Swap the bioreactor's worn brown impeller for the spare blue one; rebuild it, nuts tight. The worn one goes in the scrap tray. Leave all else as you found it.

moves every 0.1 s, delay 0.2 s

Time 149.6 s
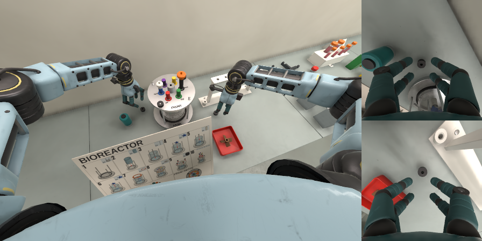C561 R551641346500600499538501592034t519475631i519525631m481525631r481475632e604562296 L439640357500600499538501593034t518525631i519475631m481476631r481525631e410554293

hold
hold
hold
hold
hold
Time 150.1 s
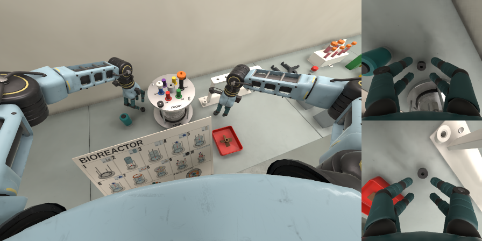C561 R551642347500600500538500593034t519475631i519525631m481525631r481475632e604562297 L440642357500600500538500593034t518525631i519475631m481476631r481525631e411555293

hold
L499499498
L499498498
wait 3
R499507499 L500508498
R499515500 L500516498
R499524500 L500525498
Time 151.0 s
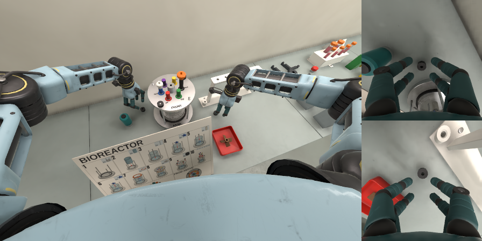C561 R551642347500600500538500593034t519475631i519525631m481525631r481475632e604562297 L439642357500600500538500593034t518525631i519475631m481476631r481525631e411555293

R500527501 L500528499
R500525499 L500526499
R500520499 L500521498
R500513498 L499513498
hold
